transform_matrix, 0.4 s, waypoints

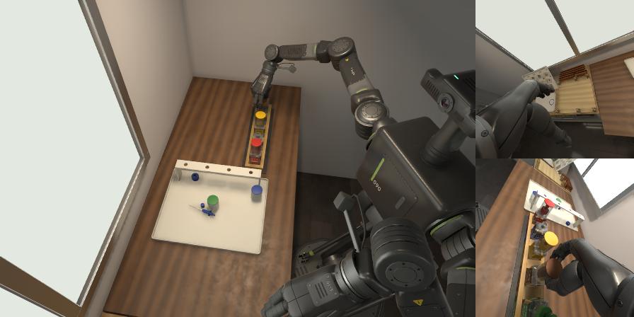R 199 -688 154, 0 0 -100, 77 64 0, 36, tips 14 21 124, 24 72 125, 6 72 126, -10 43 56, -22 42 51. L 478 235 561, 0 0 -100, -100 0 0, 96, tips 15 12 123, 21 -106 124, 4 -106 125, -13 -107 122, -28 -104 102. Base. Camera 618 339 1154, -17 -59 -79, -96 28 0
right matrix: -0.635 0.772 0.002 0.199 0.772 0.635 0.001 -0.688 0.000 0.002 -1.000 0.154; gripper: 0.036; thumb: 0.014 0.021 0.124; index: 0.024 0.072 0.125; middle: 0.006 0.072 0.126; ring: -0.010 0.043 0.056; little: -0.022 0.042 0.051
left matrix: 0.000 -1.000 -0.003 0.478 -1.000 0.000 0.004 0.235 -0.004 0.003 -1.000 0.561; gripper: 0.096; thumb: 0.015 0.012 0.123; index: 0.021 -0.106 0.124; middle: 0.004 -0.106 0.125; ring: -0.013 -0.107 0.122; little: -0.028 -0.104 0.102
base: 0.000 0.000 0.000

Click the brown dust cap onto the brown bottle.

right matrix: -0.636 0.772 0.000 0.198 0.772 0.636 0.001 -0.686 0.001 0.001 -1.000 0.141; gripper: 0.021; thumb: 0.018 0.052 0.114; index: 0.022 0.056 0.121; middle: 0.006 0.055 0.120; ring: -0.011 0.043 0.055; little: -0.021 0.042 0.051
left matrix: 0.000 -1.000 -0.003 0.477 -1.000 0.000 0.004 0.236 -0.004 0.003 -1.000 0.560
